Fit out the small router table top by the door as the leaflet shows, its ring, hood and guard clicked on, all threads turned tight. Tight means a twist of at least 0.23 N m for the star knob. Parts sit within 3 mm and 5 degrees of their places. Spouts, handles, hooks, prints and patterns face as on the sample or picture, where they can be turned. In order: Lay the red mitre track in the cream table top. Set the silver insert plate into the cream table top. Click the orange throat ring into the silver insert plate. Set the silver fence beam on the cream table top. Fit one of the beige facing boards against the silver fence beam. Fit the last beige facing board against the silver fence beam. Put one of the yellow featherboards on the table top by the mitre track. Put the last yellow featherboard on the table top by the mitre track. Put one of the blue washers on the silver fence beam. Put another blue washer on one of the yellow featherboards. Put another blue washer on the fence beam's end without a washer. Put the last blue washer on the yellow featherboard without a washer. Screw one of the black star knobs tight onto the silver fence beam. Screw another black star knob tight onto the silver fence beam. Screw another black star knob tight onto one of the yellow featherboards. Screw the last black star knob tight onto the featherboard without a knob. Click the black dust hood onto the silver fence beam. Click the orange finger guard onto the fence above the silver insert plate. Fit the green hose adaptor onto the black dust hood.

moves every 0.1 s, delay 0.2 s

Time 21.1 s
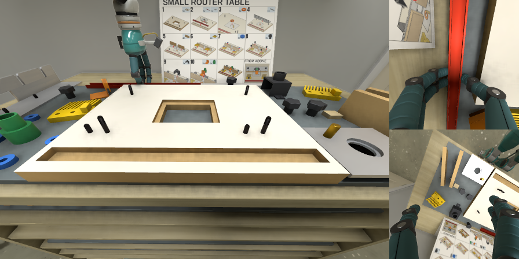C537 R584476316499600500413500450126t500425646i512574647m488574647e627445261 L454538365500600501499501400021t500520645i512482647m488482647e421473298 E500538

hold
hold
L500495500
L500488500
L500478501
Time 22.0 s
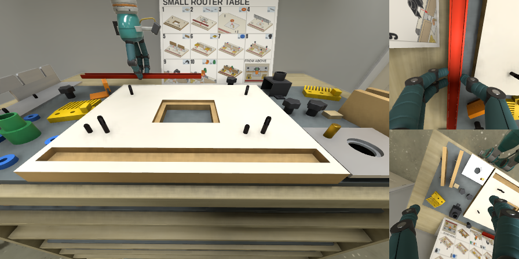C537 R584476316499600500413500450126t500425646i512574647m488574647e627444261 L454528365500600502499502400020t500519645i512483646m488483646e420469298 E500538

L517484465
L520489457
L522491454
L523493453
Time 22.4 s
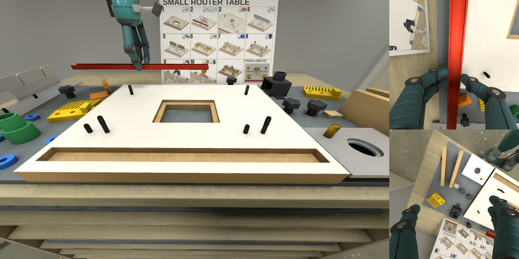C537 R584476316499600500413500450126t500425646i512574647m488574647e627445261 L460520353499600502499502400020t500519645i512483646m488483646e413465296 E500538

L523494453
L524496452
L523496452
L523497453
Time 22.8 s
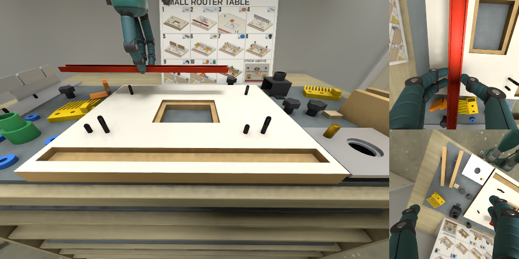C537 R584476316499600500413500450126t500425646i512574647m488574647e627445261 L470517333499600502499502400020t500519645i512483646m488483646e407465294 E500538

L523498453
L524500453
L524501452
L523503452
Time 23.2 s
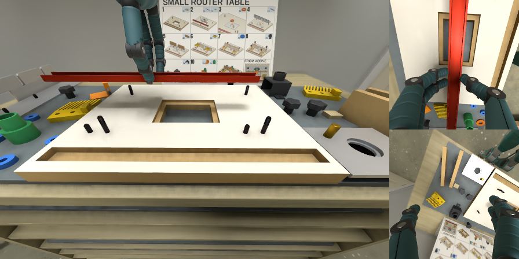C537 R584476316499600500413500450126t500425646i512574647m488574647e627445261 L480516312500600502499502400020t500519645i512483646m488483646e407465294 E500538

L523505453
L521508457
L519512462
L513519474
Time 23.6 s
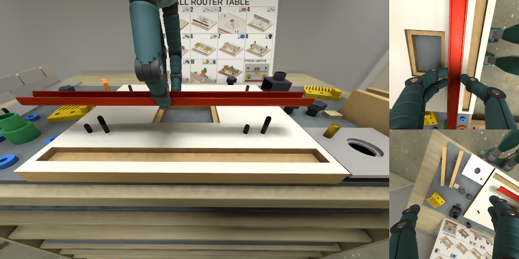C537 R584476316500600500413500450126t500425646i512574647m488574647e627445261 L490518291499600502499502400020t500519645i512483646m488483646e415468297 E500538

L507523486
L502520495
L500514499
L500507500
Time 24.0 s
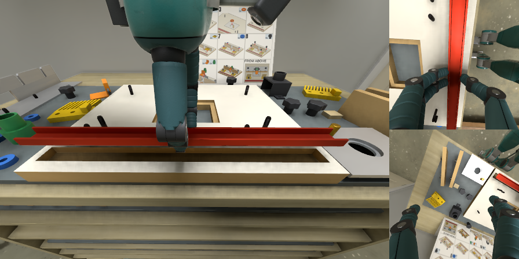C537 R584476316500600500413500450126t500425646i512574647m488574647e626445261 L495526282500600502499502400020t500519645i512483646m488483646e423473298 E500538

L501502501
hold
L500500500
hold
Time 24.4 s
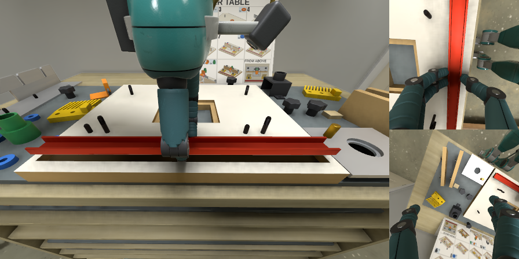C537 R584476316499600500413500450126t500425646i512574647m488574647e627445261 L495529282500600502499502400020t500519645i512483646m488483646e423476298 E500538

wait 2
L498500499501501501500
L497501499501501502500
L498503499501500502500
L499504500
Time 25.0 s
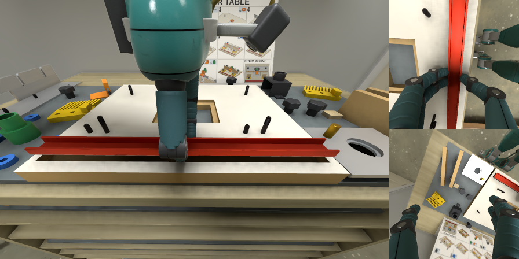C537 R584476316499600500413500450126t500425646i512574647m488574647e627445261 L494529281499600502498502400020t500519645i512483646m488483646e423476298 E500538

L500504500
L501504500
L502503500500500499500
L502501500500500498500t500488496i500510497m500510497
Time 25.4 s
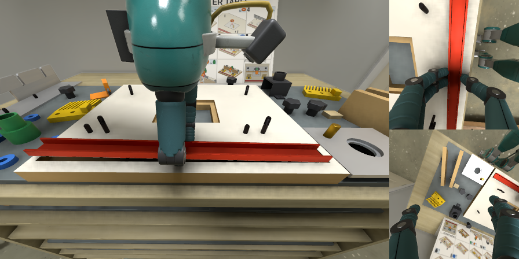C537 R584476316499600500413500450126t500425646i512574647m488574647e627445261 L494531281497600503499503400020t500519645i512483646m488483646e423477298 E500538

L501501500500500498500t500496499i500503499m500503499
Lt500501500i500499500m500499500
Lt500502500i500498500m500498500
Lt500504500i500497500m500497500
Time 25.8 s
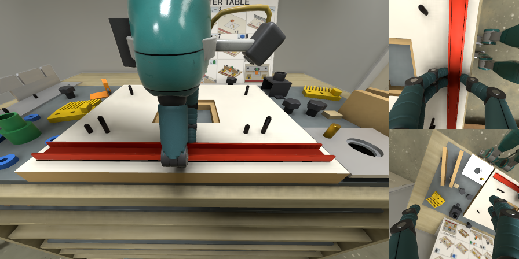C537 R584476316499600500413500450126t500425646i512574647m488574647e627445261 L495532281500600503499503400021t500519645i512482647m488482647e423477297 E500538

hold
hold
Lt500503501
Lt500503501
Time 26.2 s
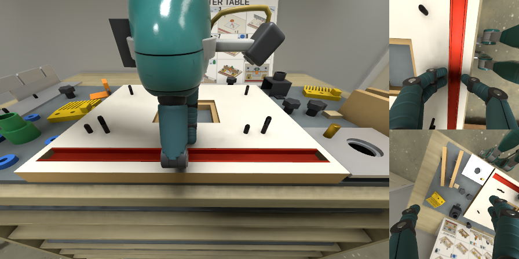C537 R584476316499600500413500450126t500425646i512574647m488574647e627445261 L495532281500600503499503400026t500521644i512478647m488478647e423478297 E500538

hold
Lt500504501
hold
Lt500504501
Rt500504500i500496500m500496500 L500499500
R499499497500497500500t500510500i500491500m500491500 L500494500
R496500493500494500500t500509503i500494502m500494502 L499487500
R493509487500488500500t500501500i500499500m500499500e505495491 L496474499500498500500t500499500i500499500m500499500
R490520482500481500500t500501499i500497499m500497499e507497487 L492462499500494500500
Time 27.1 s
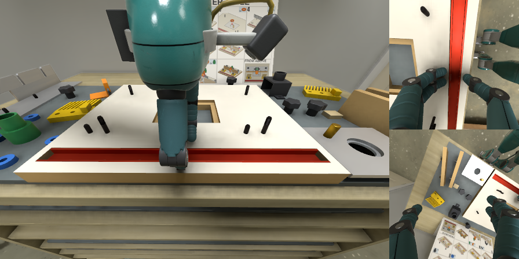C537 R584476315500600500415500447119t500431646i512568647m488568647e627444260 L495530281500600503499503400030t500525645i512478647m488478647e423477297 E500538

R486533476500475500500t500500498i500498499m500498499e509502484 L481455500500487500500e483465500
R484544472500472500500t500502499i500497499m500497499 L470454500499479500500e470454495
R482549470500470500500t500503500i500498500m500498500 L459457500499472500500e457457487
R482550470500469500500t500516503i500488502m500488502 L451462500500466500500
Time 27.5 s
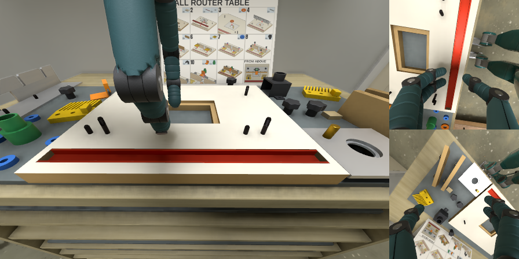C537 R579487306500600500435500424114t500433646i512565647m488565647e629444255 L488514281499600503513503401030t500524645i512477647m488477647e419467298 E500538

R483553470500470500500t500502500i500499500m500499500 L445470500499461500500
R484551472500472500500t500506501i500495501m500495501 L441476500499458500500
R487545477500477500500t500493498i500505499m500505499 L438485500499457500500
R490537483500483500500 L437491500499456500500e442481435
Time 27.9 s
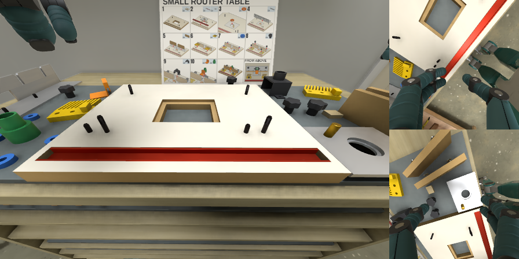C537 R572509293500600500475500403100t500441647i512559648m488559648e632448251 L467498281499600502562502421030t500524645i512477647m488477647e397451289 E500538

R494526490500489500500 L437497501499455500500e449483429
R497516495500495500500 L437503501500456500500e459486424
R499508498500498500500 L438512501500457500500
L441520500500459500500
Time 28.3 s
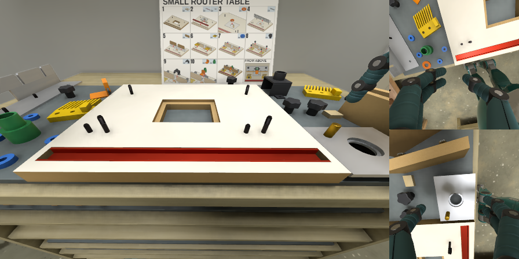C537 R568523287500600500498500400109t500436646i512563647m488563647e633454251 L440495281499600500597501477030t500524645i512477647m488477647e372443261 E500538

R500501500 L448529500500464500500
L458537501500471500500
L471544501500480500500
L482548501500488501500
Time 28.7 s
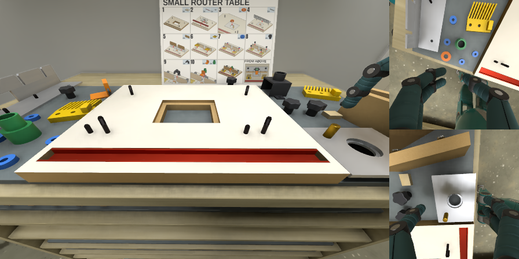C539 R566528288500600501502501400110t500436645i512563647m488563647e633458255 L415508279500600499593500536030t500524645i512477647m488477647e364439228 E500538

L492548501501494501500
L498544500
L501531499
L501518500
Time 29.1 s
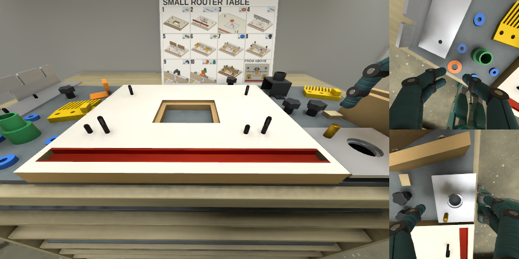C537 R567525286500600500499500400110t500436645i512563647m488563647e633456252 L409526281500600499587501549030t500524645i512477647m488477647e363438230 E500538

L500508500500500500500
L500503500
hold
hold
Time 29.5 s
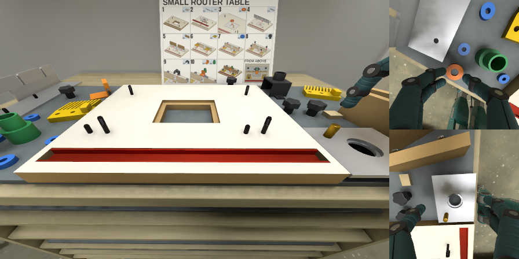C537 R567525286500600500499500400110t500436645i512563647m488563647e633456252 L409533281500600499587501549030t500524645i512477647m488477647e362442233 E500538

hold
Lt500502501i500497501m500497501
Lt500515504i500485503m500485503
Lt500532505i500468504m500468504
Lt500544500i500456500m500456500
Lt500535497
Lt500521496i500476495m500476495
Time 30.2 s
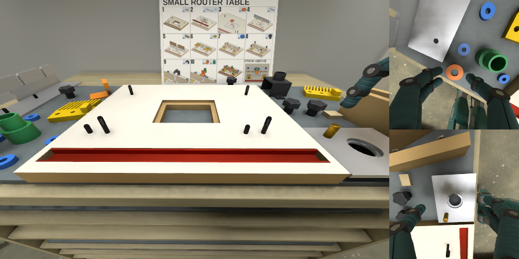C537 R567525286500600500499500400110t500436645i512563647m488563647e633456252 L409533281500600499587501549055t500537649i512465650m488465650e362442234 E500538

Lt500512497
Lt500507498
hold
R500503500499500500500 Lt500500499
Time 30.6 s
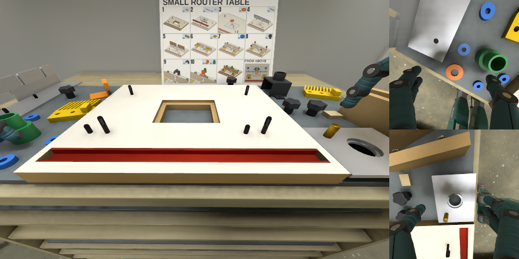C537 R567525286500600500499500400110t500436645i512563647m488563647e633456252 L409533281500600499587501549126t500572647i512429647m488429647e362442234 E500538

R500509499 Lt500499500
R500516498
R500521499500499501500
R500520500
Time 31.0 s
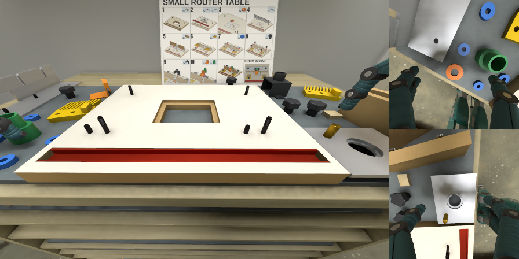C537 R567527286500600500499500400110t500436645i512563647m488563647e633457252 L409533281500600499587501549126t500575645i512427647m488427647e362442234 E500538

R500515500500500500500
R500509500
R500504500
hold
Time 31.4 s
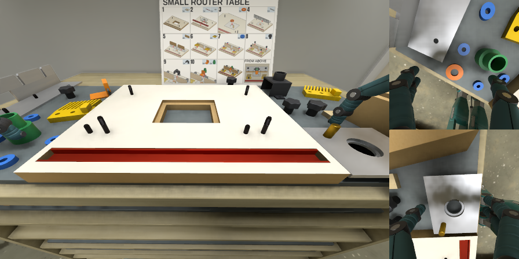C537 R567534286499600499500499400110t500436645i512563647m488563647e633461253 L409533281500600499587501549126t500575646i512427647m488427647e362442234 E500538

hold
Rt500506500i500496500m500496500
hold
hold
Ri500496500m500496500
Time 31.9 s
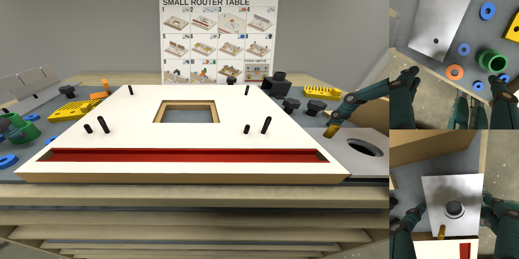C537 R567536286500600499500499400106t500438646i512561647m488561647e633462253 L409533281500600499587501549126t500575646i512427647m488427647e362442234 E500538

Ri500496500m500496500
Rt500502500i500496500m500496500
Rt500503500i500496500m500496500
Rt500499500i500500499m500500499
Rt500506501i500495500m500495500
Rt500514501i500490501m500490501
Rt500520501i500486501m500486501
hold
Rt500520500i500484501m500484501
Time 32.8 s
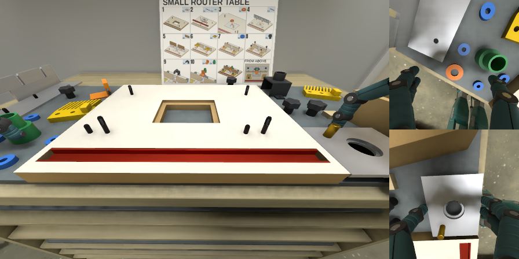C537 R567536286500600500500500400096t500443646i512555646m488555647e633462253 L409533281500600499587501549126t500575646i512427647m488427647e362442234 E500538

Rt500520500
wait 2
R500495500 Lt500492500i500509500m500509500
R500489500 Lt500488500i500512500m500512500
R497479501500497500500 Lt500489500i500512500m500512500
R493471503500492500500 Lt500491500i500511500m500511500
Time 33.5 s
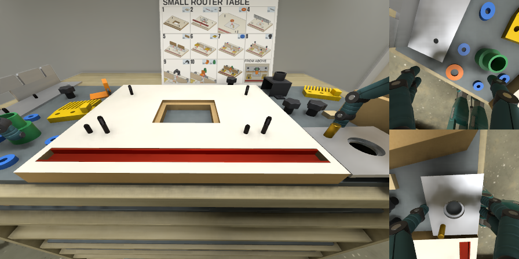C537 R568534286500600499500499400095t500443646i512555647m488555647e633461253 L409533281500600499587501549123t500571646i512431647m488431647e362442233 E500538

R484469506500481499500 Lt500493500i500511500m500511500
R475471509500470499500 Lt500494500i500511500m500511500
R469477512500462499500 Lt500494500i500511500m500511500
R466483513500459499500 Lt500493500i500511497m500511497
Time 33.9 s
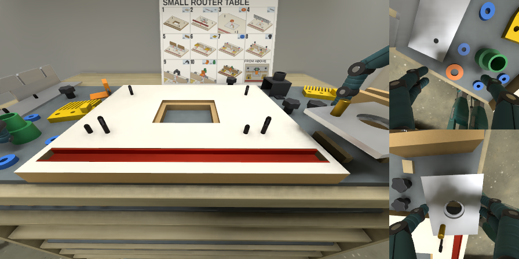C537 R563523288500600499520499402095t500443646i512555647m488555647e631458256 L409533281500600499587501549097t500559646i512445647m488445647e362442234 E500538

R465488513501458499500 Lt500493500i500512493m500512493
R466492513501458499500e471507534 Lt500492499i500512487m500512487
R466495512501458499500e471505531 Lt500491498i500511486m500511486
R465497513502457500500e470505528 Lt500491494i500504493m500504493
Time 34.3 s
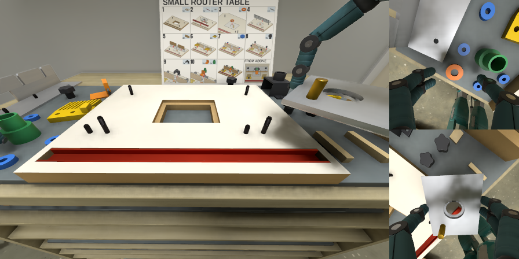C537 R548516293502600501573499432095t500443646i512555647m488555647e620463272 L409533281500600499587501549075t500552646i512460643m488460643e362442234 E500538

R466499513502457500500 Lt500491491i500503495m500503495
R466499513501458500500 Lt500490488
R466501512501458500500 Lt500490492i500501500m500501500
R466502513501457501500 Lt500493500i500504498m500504498
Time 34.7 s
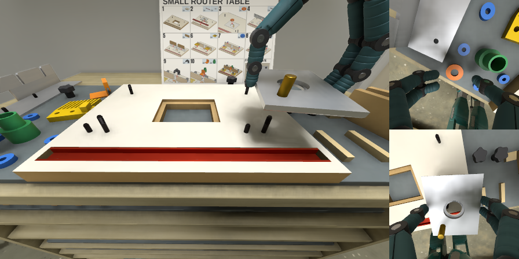C537 R533514299501600504599499490095t500443646i512555647m488555647e607465285 L409532281500600499587501549055t500540639i512468632m488468632e362442233 E500538

R466504513501457501500 Lt500501500i500501500m500501500
R466505513501458501500 Lt500500496i500500499m500500499
R466507513501458501500 Lt500500497i500501499m500501499
R466508513501457502500 Lt500495498i500504499m500504499
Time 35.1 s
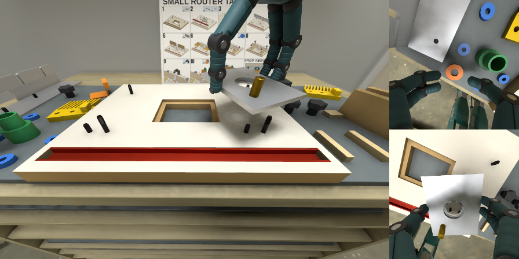C537 R518516305497600505586500551095t500443646i512555647m488555647e594468292 L409532281500600499587501549046t500533635i512470630m488470630e362442233 E500538

R466510513501457502500 Lt500499498i500499500m500499500
R468513513501459502500
R471514511501464501500
R477515509500471501500
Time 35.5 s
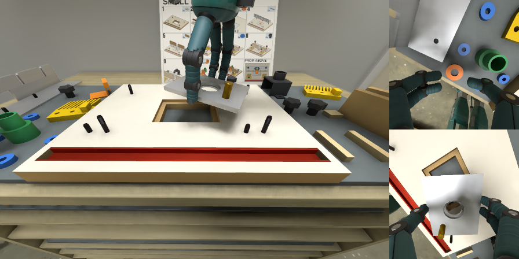C537 R503520311493600502538501592095t500443646i512555647m488555647e582470297 L409532281500600499587501549042t500531631i512471630m488471630e362442233 E500538

R486513506500481501500
R494511503500490501500
R498506501
hold
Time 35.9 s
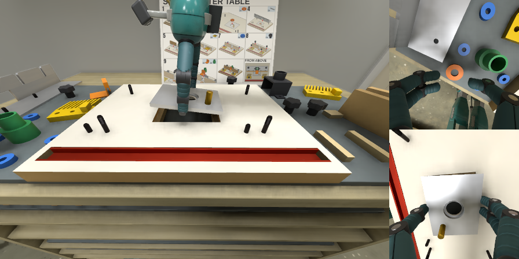C537 R495527314491600499502501600095t500443646i512555647m488555647e573473299 L409532281500600499587501549046t500532630i512469630m488469630e362442233 E500538

hold
hold
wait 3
R499503500501499498500
R499506500501499497500
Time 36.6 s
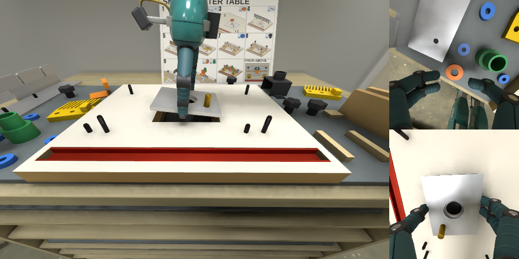C537 R494528314491600499501501600095t500443646i512555647m488555647e572474299 L409532281500600499587501549046t500532630i512469630m488469630e362442233 E500538

R499506499
R500506500500500499500t500515501i500488501m500488501
R500504500t500505500i500496500m500496500
R500501500t500499500i500501500m500501500
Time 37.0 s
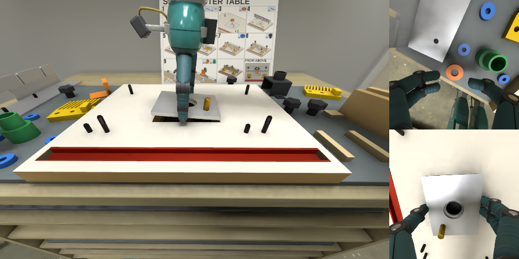C537 R494530314493600500500500600095t500443646i512555647m488555647e571474299 L409532281500600499587501549046t500532630i512469630m488469630e362442233 E500538

Rt500498500i500502500m500502500
Rt500497500i500503500m500503500
Rt500496500i500504500m500504500
hold
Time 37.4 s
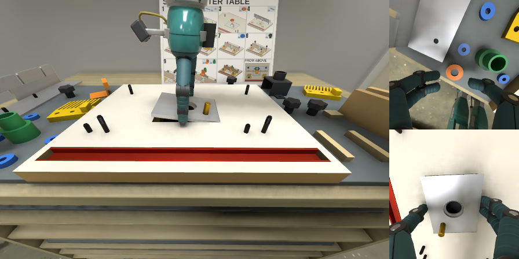C537 R494531314494600500500500600099t500441646i512557647m488557647e571475299 L409532281500600499587501549046t500532630i512469630m488469630e362442233 E500538

Rt500498500m500503500
hold
Ri500501500
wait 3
L501505500
L501511500500500499500
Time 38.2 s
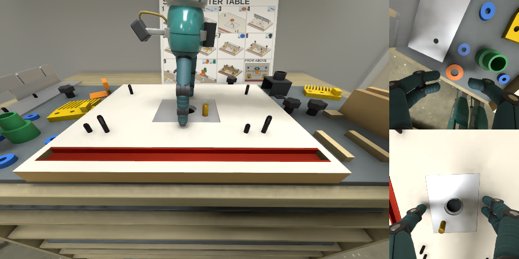C537 R494531314494600500500500600106t500438646i512561647m488561647e571475299 L409532281500600499587501549046t500532630i512469630m488469630e362442234 E500538

L501516500
L500518500
L500515500
L500510500
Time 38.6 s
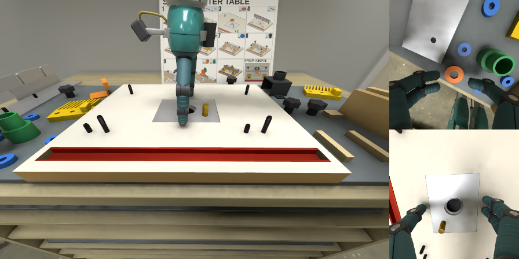C537 R494531314494600500500500600106t500438646i512561647m488561647e571475299 L409537281501600499587500549046t500532630i512469630m488469630e362444235 E500538

L501505499
L500502500
hold
Lt500494500i500504501m500504501
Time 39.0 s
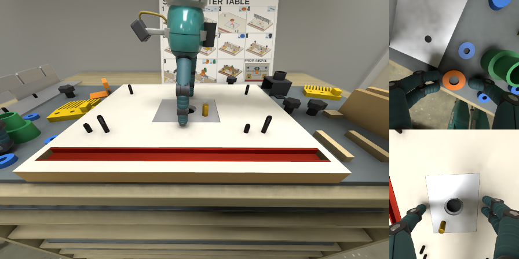C537 R494531314494600500500500600106t500438646i512561647m488561647e571475299 L410541281501600499587500549046t500532630i512469630m488469630e362447237 E500538

Lt500493500
Li500505500m500505500
Lt500496500i500505500m500505500
Li500505500m500505500
Li500505500m500505500
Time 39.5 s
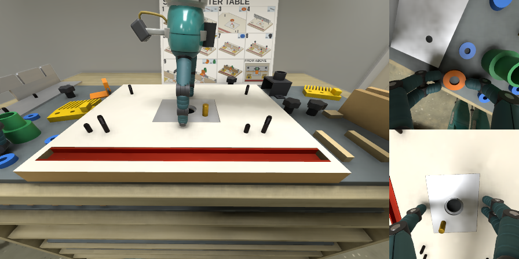C539 R492534314494600500497500600106t500438646i512561647m488561647e569478301 L408544279500600499586500551037t500526630i512472631m488472631e362450233 E500538

Lt500498500i500505500m500505500
Lt500503500i500500499m500505500
Lt500501499i500501499m500501499
Lt500499498i500502499m500502499
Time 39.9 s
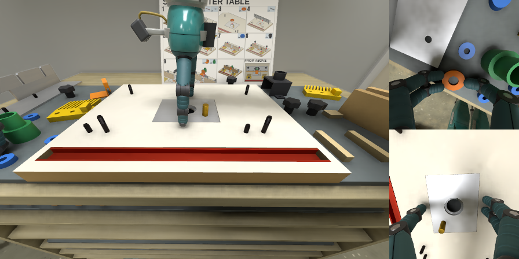C537 R494531314494600500500500600106t500438646i512561647m488561647e571475299 L409541281500600499587500549031t500525630i512476631m488477631e362447237 E500538

Lm500500499
Lm500501500
Lt500498500
hold
Li500502500
L500499500t500497500m500502500
R501495500500501500500 L500495500
R503487499500504500500 L501489500t500497499m500502499
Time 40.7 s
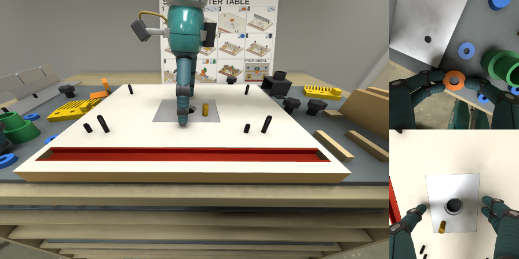C537 R494531314494600500500500600106t500438646i512561647m488561647e571475299 L410541281501600499587500549031t500525629i512477630m488477631e362447237 E500538

R510479498500511500500 L504479501500501500500i500503499m500503499
R518475496500520500500t500505500i500496500m500497500 L510471503
R530474495500532499500t500513500i500488500m500489500 L524467509
R539476493500542499500m500489500 L539467514500501500500e506511530
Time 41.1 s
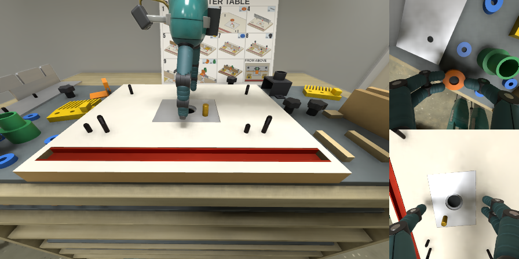C537 R496526314494600501508500600106t500438646i512561647m488561647e573472299 L410536281501600499588500548031t500525630i512477630m488477631e362444235 E500538

R545480493500548500500i500488500m500489500e539488488 L550474519e511521549
R547484492499551500500t500504500i500488500m500489500 L556481522499502500500e520527562
R547487492499553500500t500503500i500488500m500489500 L559488523t500496499i500503499e529528566
R547492491499553499500t500505500i500488500m500489500 L560495522500502500500e537526564
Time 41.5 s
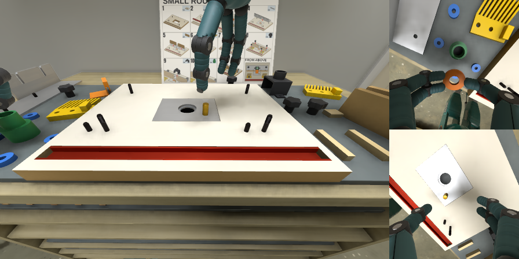C539 R510518312496600504559499580084t500449646i512549647m488550647e586470298 L424526285500600499587500549031t500525630i512477630m488478631e365451244 E500538

R548492492499553499500t500507500i500488500m500488500 L560498522
R548494492499553500500t500509500i500488500m500488500 L560501522500502500500
R547495492499553500500t500509500i500494500m500488500 L560504522500502500500
R547496492499552500500t500511500i500495500m500494500 L559506522500502500500
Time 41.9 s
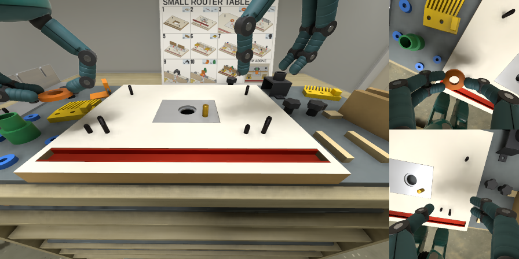C537 R533511307500600505599499512066t500454646i512536647m488538647e604463287 L451520297500600499589500545030t500525630i512477630m488478631e380460275 E500538

R547498492499552501500t500512500i500496500m500495500 L559510522
R548499492499553501500t500501500i500498500m500498500 L557513521501502499500
R548500492499553500500t500503499i500494499m500495499e529481459 L549516518
R547500492500553500500t500504500i500499500m500499500 L538518514501501500500
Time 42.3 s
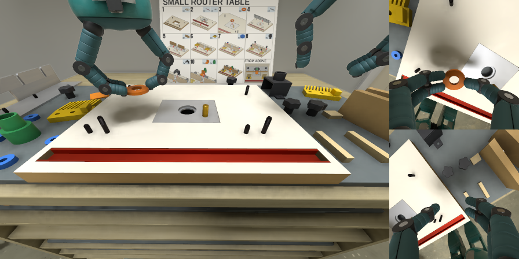C537 R553509304502600503578500437045t500466646i512528647m488528647e620459272 L477523307499600498590501543030t500525630i512477630m488478631e404467292 E500538

R547501492500552501500t500505499i500498499m500498499 L523516509
R548502492500552501500t500507499i500497499m500497499 L511513504
R548504492500553501500t500501500i500501500m500501500 L504508501
R547506492500552501500t500503500i500498500m500499500
